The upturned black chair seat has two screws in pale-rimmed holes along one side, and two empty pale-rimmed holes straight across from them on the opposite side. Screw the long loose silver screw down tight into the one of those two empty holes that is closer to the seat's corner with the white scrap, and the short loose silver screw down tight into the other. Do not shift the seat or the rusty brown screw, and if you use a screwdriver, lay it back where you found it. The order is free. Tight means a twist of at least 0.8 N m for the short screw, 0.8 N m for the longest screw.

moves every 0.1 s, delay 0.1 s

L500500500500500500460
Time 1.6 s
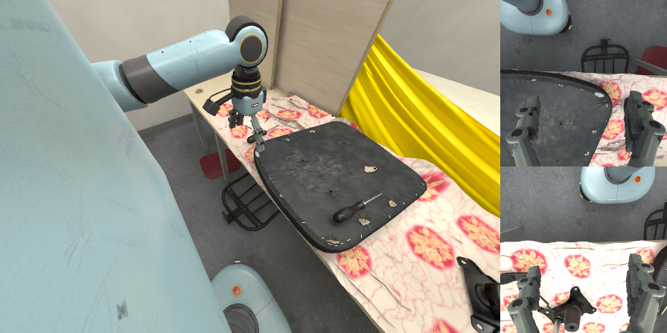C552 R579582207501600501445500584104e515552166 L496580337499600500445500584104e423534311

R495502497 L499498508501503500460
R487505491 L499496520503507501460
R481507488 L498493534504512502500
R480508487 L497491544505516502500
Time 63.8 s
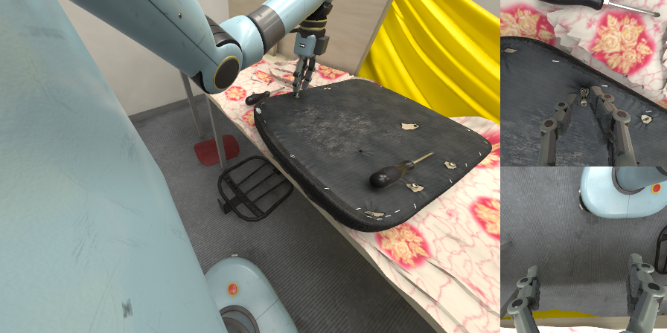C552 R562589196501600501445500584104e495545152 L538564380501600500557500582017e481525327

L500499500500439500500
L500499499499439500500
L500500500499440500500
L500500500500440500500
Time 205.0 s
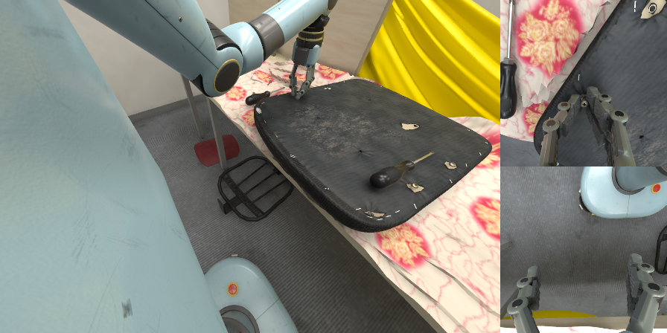C552 R562589196501600501445500584104e495545152 L538569380499600500582500442008e481526326

L500499499500475499508
L500499499500451499500
L500499500499440500500
L500499500499439500500
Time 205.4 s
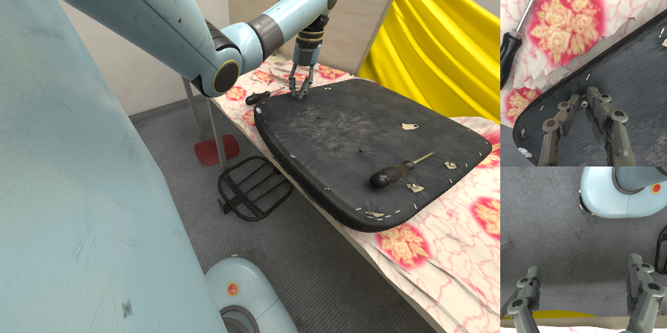C552 R562589196501600501445500584104e495545152 L538569380500600499600500495008e481526326

L500499500500439500500
L500499500500440500500
L500500499499440500500
L500500500499439500500
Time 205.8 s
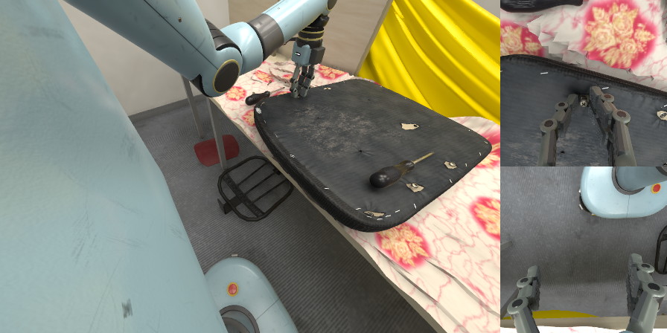C552 R562589196501600501445500584104e495545152 L538569380500600500574500567017e481526326

L500499500500439500500
L500499500500439500500
L499500499500440500500
L499500500499440500500
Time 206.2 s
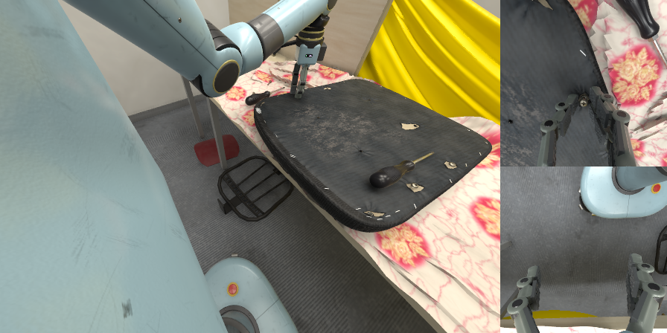C552 R562589196501600501445500584104e495545152 L538569380500600500483500599017e481527326

L500500500499439500500
L500499500500439500500
L500499500500440500500
L500500500500440499500
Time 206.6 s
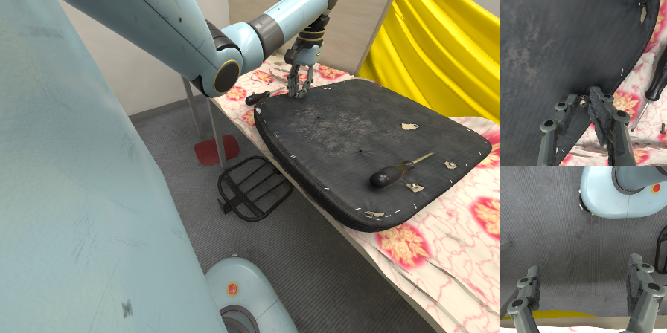C552 R562589196501600501445500584104e495545152 L538569380500600500413500549017e481526326

L500500500500439499500
L500500500500439500500
L500499500499440500500
L500499499499440500500
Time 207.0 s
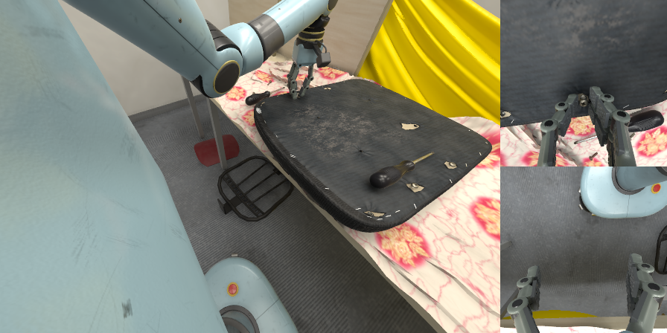C552 R562589196501600501445500584104e495545152 L538569380500600500407500463017e481526326

L499499500500439500500
L500500500500439500500
L500500500500440499500
L500500499500440499500
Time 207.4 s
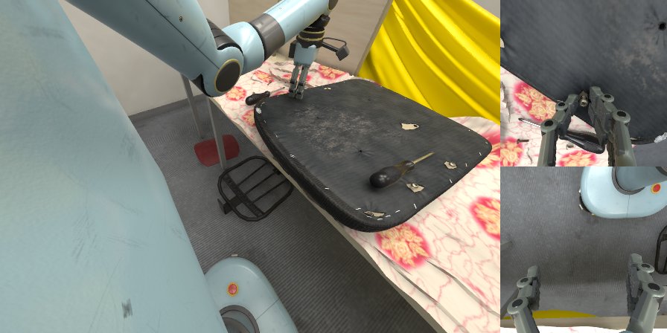C552 R562589196501600501445500584104e495545152 L538569380499600500471500404017e481526326

L499499500500439500500
L500499500500447500492
L500500500500489500500
L500500499500534500500
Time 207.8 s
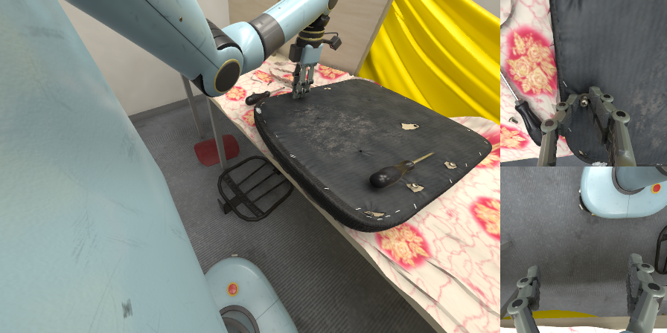C552 R562589196501600501445500584104e495545152 L538569380500600500530500405009e481526326

L500500499500556500500
L500500499500561500500
L499499499500561500500
L499499499500561500500
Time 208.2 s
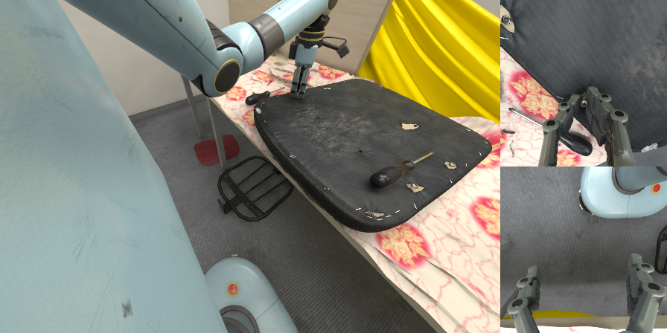C552 R562589196501600501445500584104e495545152 L538569380500600500448500415009e481526326

L499500500501561501500
L499500500501560501500
L499499500500560500500
L499499500500561500500
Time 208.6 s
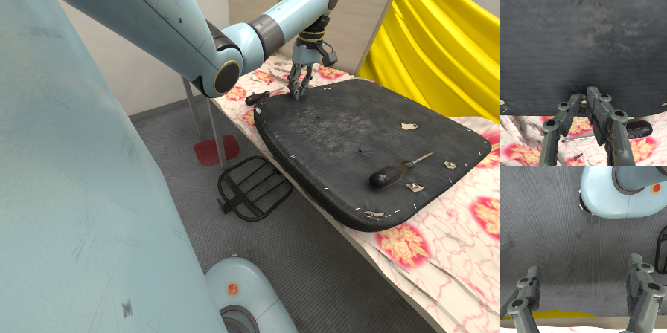C552 R562589196501600501445500584104e495545152 L538569380500600500401500487009e481526326

L499499500501561500500
L499499500501560501500
L499499500501560501500
L499499500500561500500
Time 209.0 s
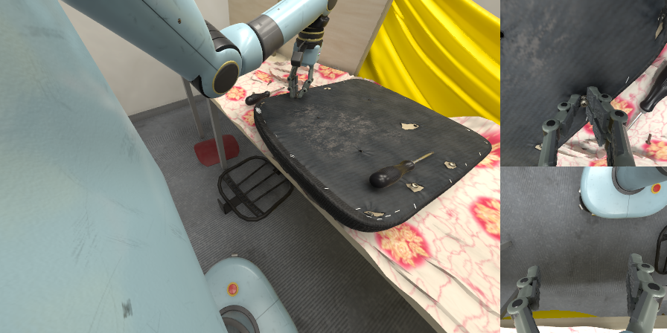C552 R562589196501600501445500584104e495545152 L538569380500600501427500569009e481527326

L499499500500561500500
L499499500501561500500
L500499500501560500500
L500499501501560501500
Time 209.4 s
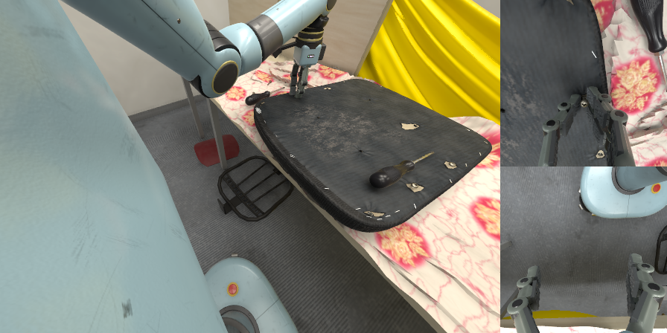C552 R562589196501600501445500584104e495545152 L538569380501600500497500600009e480527326

L500499501501561501500
L500499500501561500500
L500499500500560500500
L500499500500560500500
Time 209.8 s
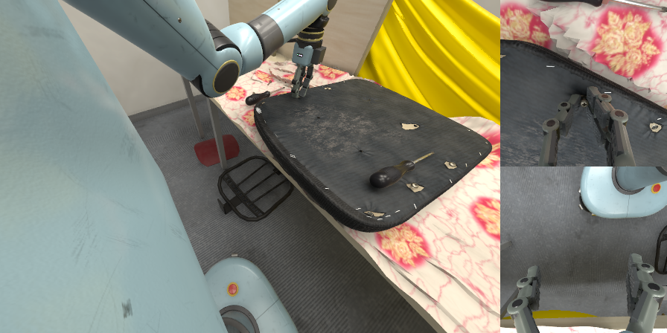C552 R562589196501600501446500584104e495545152 L538569380500600500583500556009e481526326

L500499500500561500500
L500499500501561500500
L500499500501561500500
L500499500500557500500
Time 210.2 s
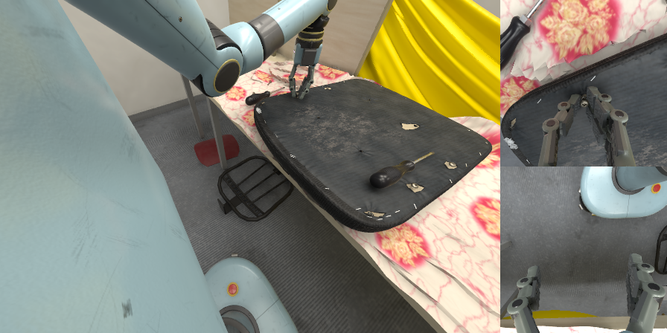C552 R562589196501600501446500584104e495545152 L538569380500600500598500482009e481526326

L500499499500536500500
hold
L500499499500502500500
hold
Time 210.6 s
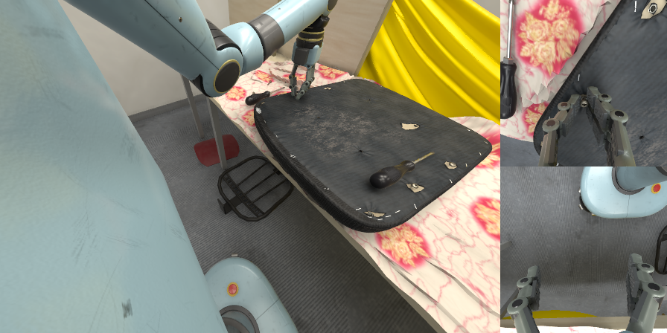C552 R562589196501600501445500584104e495545152 L538569380499600500582500442009e481526326

hold
L500499499500475500508
L500499499500450499500
L500499500500440499500
L499500501499440500500
